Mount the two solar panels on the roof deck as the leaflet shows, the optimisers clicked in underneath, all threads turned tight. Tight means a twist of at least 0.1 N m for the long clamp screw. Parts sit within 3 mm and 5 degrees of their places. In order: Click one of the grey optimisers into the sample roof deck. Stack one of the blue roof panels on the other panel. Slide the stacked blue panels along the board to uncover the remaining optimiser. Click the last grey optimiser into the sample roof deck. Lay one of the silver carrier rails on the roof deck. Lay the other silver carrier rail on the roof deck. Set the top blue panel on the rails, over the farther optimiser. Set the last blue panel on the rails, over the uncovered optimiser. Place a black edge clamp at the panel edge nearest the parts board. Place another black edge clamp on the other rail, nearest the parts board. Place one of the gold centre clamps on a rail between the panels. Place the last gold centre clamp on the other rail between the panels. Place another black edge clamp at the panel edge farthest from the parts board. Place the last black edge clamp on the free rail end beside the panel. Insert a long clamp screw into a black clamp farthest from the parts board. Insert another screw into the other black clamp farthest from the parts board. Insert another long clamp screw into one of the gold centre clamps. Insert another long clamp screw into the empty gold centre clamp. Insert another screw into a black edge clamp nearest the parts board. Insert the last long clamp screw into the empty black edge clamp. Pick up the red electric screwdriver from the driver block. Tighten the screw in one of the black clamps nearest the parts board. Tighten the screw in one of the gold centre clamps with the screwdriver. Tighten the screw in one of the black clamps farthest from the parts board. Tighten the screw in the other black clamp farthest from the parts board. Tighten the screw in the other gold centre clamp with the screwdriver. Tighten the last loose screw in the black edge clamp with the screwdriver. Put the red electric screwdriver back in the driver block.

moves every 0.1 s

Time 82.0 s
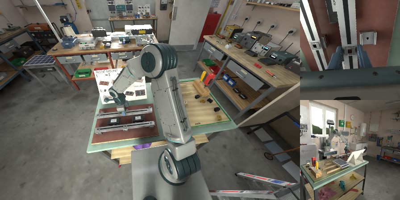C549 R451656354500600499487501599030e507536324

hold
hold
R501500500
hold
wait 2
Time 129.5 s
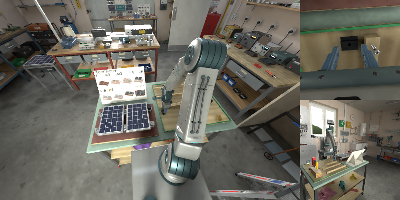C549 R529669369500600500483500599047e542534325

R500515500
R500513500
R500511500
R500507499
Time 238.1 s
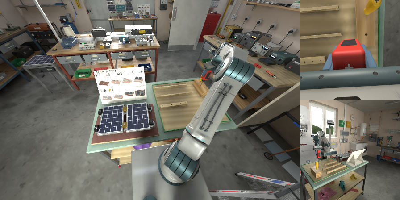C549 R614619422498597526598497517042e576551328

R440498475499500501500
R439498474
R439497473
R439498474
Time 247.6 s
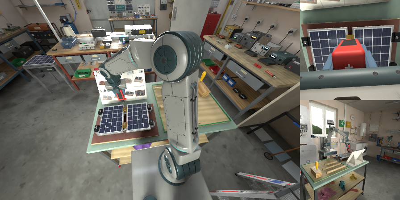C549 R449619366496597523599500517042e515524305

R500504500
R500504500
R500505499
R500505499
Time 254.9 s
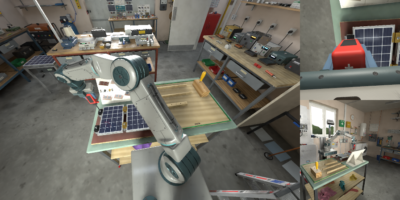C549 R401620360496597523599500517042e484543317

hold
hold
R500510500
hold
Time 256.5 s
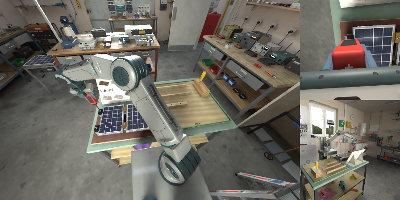C549 R402621360496597523599500517042e484543317

hold
R500509500
hold
hold
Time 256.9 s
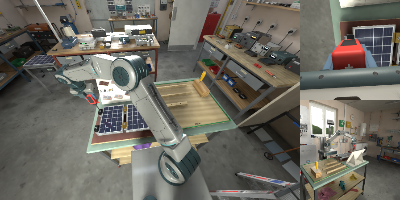C549 R402621360496597523599500517042e484543317

hold
hold
R500509500
hold
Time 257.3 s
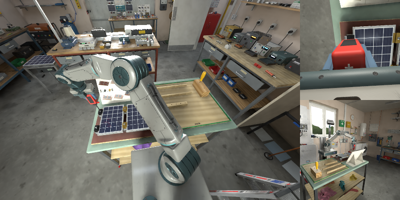C549 R402622360496597523598500517042e484543317

hold
R500509500
hold
hold
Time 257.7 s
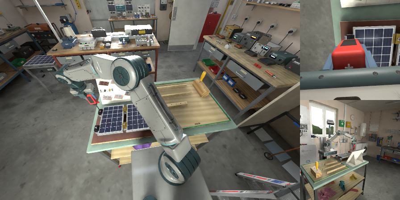C549 R401622360496597523598500519042e484543318

hold
hold
R500510500
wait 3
R500507500499500500500
R500503500499497500500
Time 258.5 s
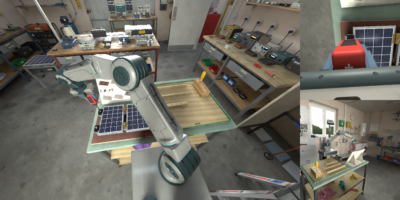C549 R402622360496597523598500519042e484543317

R500495500499497500500
R500487498
R502483486
R505487472500501500500
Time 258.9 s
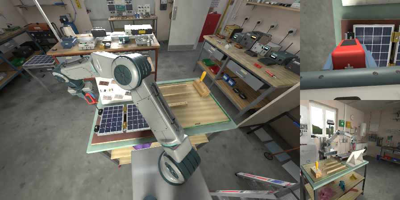C549 R402618357495597522598500521042e486541316

R506494456500502500500
R507497445500502500500e509482477
R508498445500502499500
R507498451500502500500
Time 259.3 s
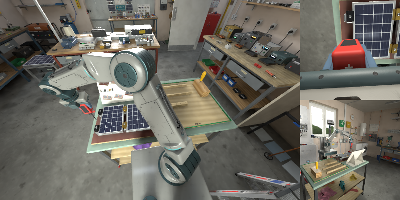C549 R405616337496597522598500519042e490533306

R505498463500502500500
R504499475
R502499488
hold
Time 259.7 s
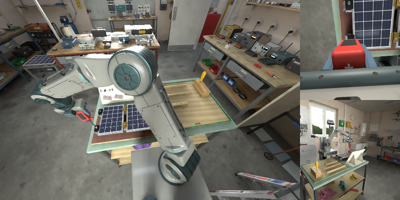C549 R406616325496597522599500517042e491530301

hold
hold
R501499500
R501501500
R501503500
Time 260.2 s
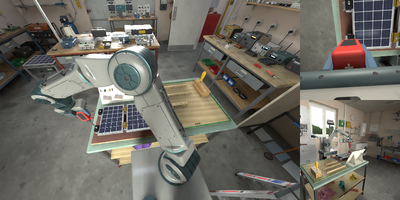C549 R406617325496597522599500517042e491530301

R501505500
R501505500
R501505499
R501505499
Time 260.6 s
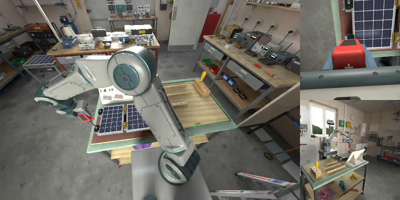C549 R407619325496597522599500517042e491530301

R501505500
R500505500
R501505500
R501507500
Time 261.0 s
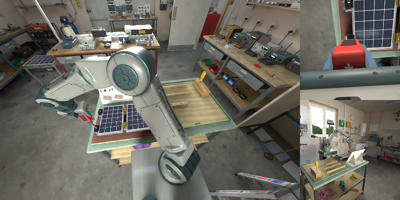C549 R406620325496597523599500517042e490531301

R500508500
hold
R500508501
hold
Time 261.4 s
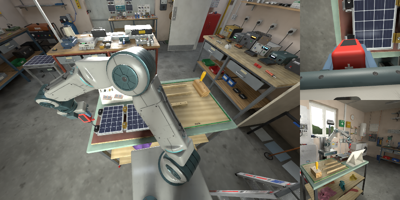C549 R406620325496597523599500517042e490531301

hold
R500509500
hold
hold
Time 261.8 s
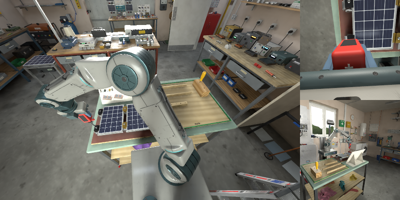C549 R406621325496597523599500517042e489531301

hold
hold
hold
R500508501
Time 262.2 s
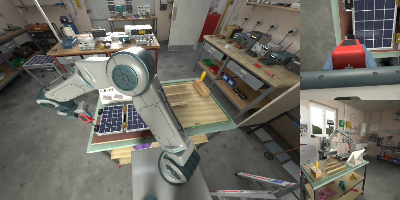C549 R406621325496597523599500517042e489531301

hold
R501508501
hold
hold
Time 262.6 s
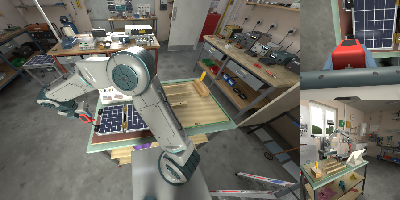C549 R406621325496597523599501517042e489531302

R500508500
hold
hold
R500508501
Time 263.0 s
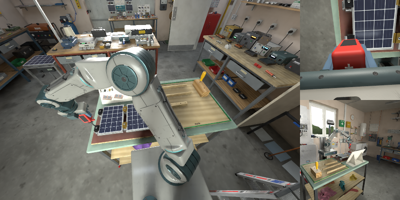C549 R406621325496597523599500517042e489531301

hold
hold
hold
hold
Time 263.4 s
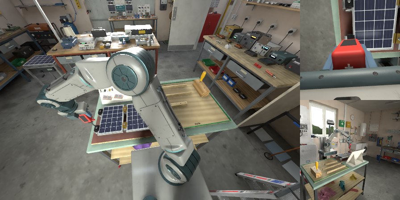C549 R406621325496597523598500518042e489531302

R501508500
hold
hold
hold
hold
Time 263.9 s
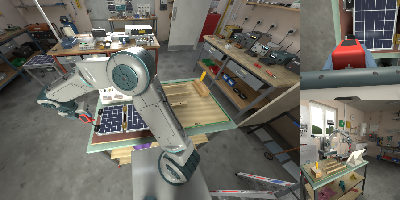C549 R406621325495597523598500519042e489531302

R501505501500500499500
R500502501500498499500
R501494501499498499500
R503486501500498500500
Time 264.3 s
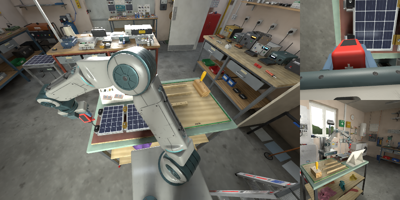C549 R407620325496597522598500521042e491531301

R515484501500499500500
R528488502500501500500
R544494506500502500500
R555497508500502500500
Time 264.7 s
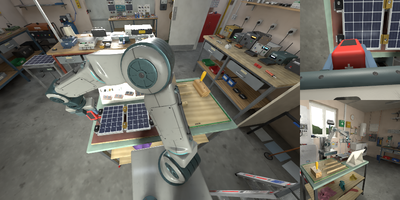C549 R421616327495597522598500520042e500525297

R561498507500502500500
R560498507500502500500
R555498507500502499500
R548498506500502499500
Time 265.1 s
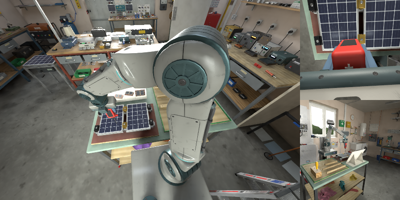C549 R445616330496597523598500518042e516518285

R536499504
R524499503
R512499502
R504499501500501500500
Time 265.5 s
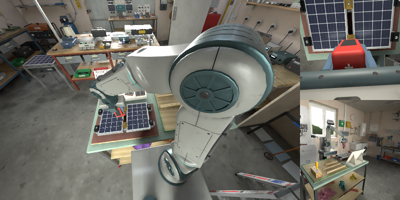C549 R453616331496597523599500517042e521516278

hold
hold
R500500500
R500503500
R500505500
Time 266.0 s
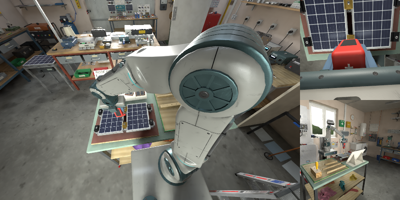C549 R454616331497597523599500516042e521516278

R499505500499500500500
R500504500
R500504500
R501505500
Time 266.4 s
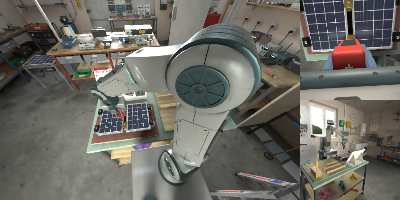C549 R453619331497598522599500516042e520516280

R500505500
R500505500
R500505499
R500507500
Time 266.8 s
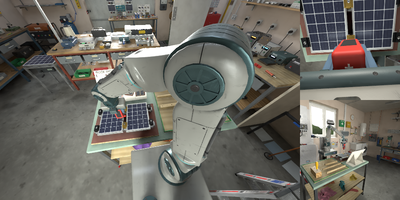C549 R453620332497597523599500516042e519517281

R500507500
hold
hold
hold
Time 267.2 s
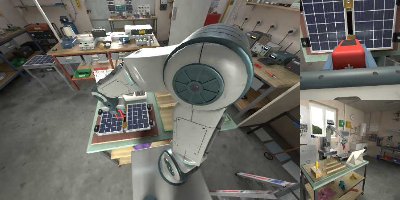C549 R453620332497597523599499516042e519517281

R500507500
R500507500
hold
R501507500
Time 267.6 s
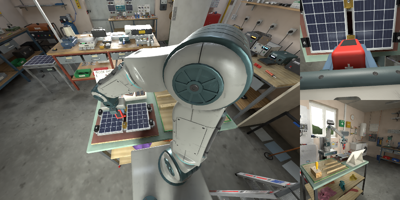C549 R453621332497597523599499516042e519517281

hold
R500507500
R500507500
hold
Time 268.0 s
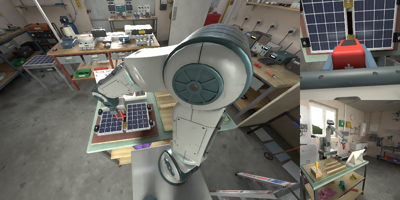C549 R453621332497597523599500516042e519517281

R500507500
R500507500
hold
hold
